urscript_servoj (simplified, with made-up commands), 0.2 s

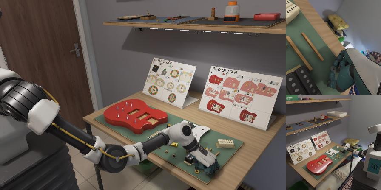R joints 26 29 59 -8 -72 70, 480 -581 786, 0 1 -100, 21 -98 -1, 8, tips 18 30 106, 18 64 107, 6 43 74, -10 40 66, -21 39 60. Torso joints 348. Base. Camera -243 -825 1504, 72 55 -41, 58 -81 -8
servoj([0.4613, 0.5057, 1.0280, -0.1429, -1.2536, 1.2242])
rq_move(234)
set_thumb([0.018, 0.030, 0.106])
set_index([0.018, 0.064, 0.107])
set_middle([0.006, 0.043, 0.074])
set_ring([-0.010, 0.040, 0.066])
set_little([-0.021, 0.039, 0.060])
set_torso([0.348])
set_base([0.000, 0.000, 0.0000])

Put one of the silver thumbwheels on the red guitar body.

servoj([0.4617, 0.5052, 1.0262, -0.1430, -1.2527, 1.2243])
rq_move(241)
set_thumb([0.018, 0.031, 0.106])
set_index([0.018, 0.060, 0.107])
set_ring([-0.010, 0.041, 0.066])
set_little([-0.021, 0.039, 0.059])
set_base([0.000, 0.000, -0.0003])
